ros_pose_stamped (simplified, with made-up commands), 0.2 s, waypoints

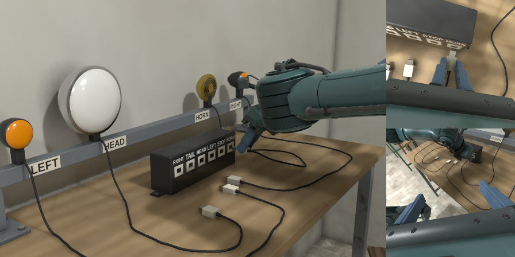R 299 -287 244, 53 69 -50, 80 -60 2, 110. L 584 -93 60, 54 0 -84, 1 -100 0, 19. Camera 85 744 361, 60 -76 -26, -79 -61 -1
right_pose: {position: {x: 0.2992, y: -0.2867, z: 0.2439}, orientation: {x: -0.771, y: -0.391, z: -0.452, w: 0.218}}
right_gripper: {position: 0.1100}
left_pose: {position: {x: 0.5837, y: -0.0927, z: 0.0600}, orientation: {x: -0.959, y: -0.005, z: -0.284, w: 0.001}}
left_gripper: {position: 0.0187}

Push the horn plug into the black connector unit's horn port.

right_pose: {position: {x: 0.2992, y: -0.2867, z: 0.2438}, orientation: {x: -0.772, y: -0.390, z: -0.453, w: 0.217}}
left_pose: {position: {x: 0.5894, y: -0.0935, z: 0.0595}, orientation: {x: -0.959, y: -0.005, z: -0.284, w: 0.001}}
left_gripper: {position: 0.0003}
